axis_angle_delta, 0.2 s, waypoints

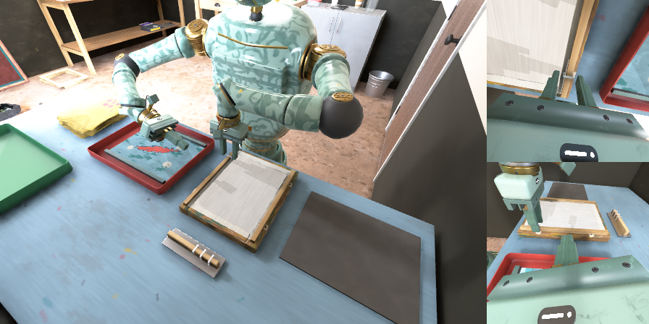R 477 -39 901, 0 94 -34, 96 10 28, 0. L 386 68 852, 0 1 -100, 1 -100 -1, 33. Base. Camera 861 386 1349, -64 -35 -68, -51 86 3

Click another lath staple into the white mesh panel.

right position: 0.0 -0.1 0.0
left position: 0.8 0.2 1.2; rotation: -0.61 -0.24 -0.75 0.7
base: 0.0 0.0 0.0
